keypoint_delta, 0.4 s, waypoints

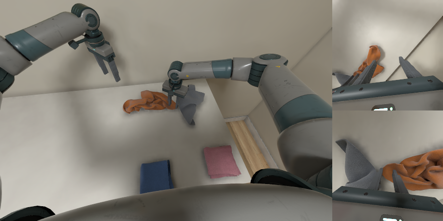R 46 649 493, -1 100 0, -90 -1 43, 36. L -283 451 536, 1 100 0, -80 0 60, 85. Base. Head -8 55. Camera 1489, 0 82 57, 100 0 0

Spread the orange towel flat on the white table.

R500504500500500500501501500 L500500500501500500501500500 B500500500
